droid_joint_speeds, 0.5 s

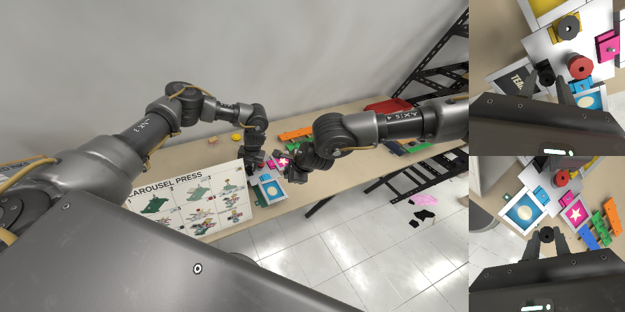R joints 103 10 -121 113 -54 -18 -93, 504 -58 204, 31 14 -94, 92 19 33, 27. L joints 82 11 -106 79 -72 -4 -20, 543 102 106, 0 0 -100, 2 -100 0, 38. Torso joints 890. Base. Head 20 52. Camera 121 26 729, 58 21 -78, 34 -94 0

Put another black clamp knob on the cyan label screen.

[0.01, 0.00, 0.00, 0.00, 0.00, 0.01, 0.00, 1.00, 0.01, 0.00, 0.00, 0.00, 0.00, 0.00, 1.98, 0.66, -0.004, 0.000, 0.000, 0.000, 0.00, 0.00]
